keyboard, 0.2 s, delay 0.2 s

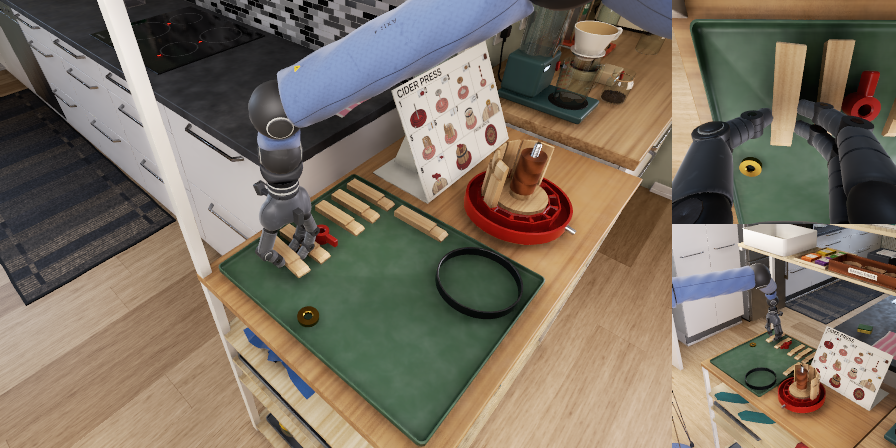R -109 687 622, -3 100 0, 72 2 69, 26, tips 0 -25 176, 15 24 178, -15 23 178. Base. Camera 736, -1 69 72, 100 1 0

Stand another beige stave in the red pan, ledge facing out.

> d31 r11 s2 k1 e7 j4 x15 B 0 0 0.1
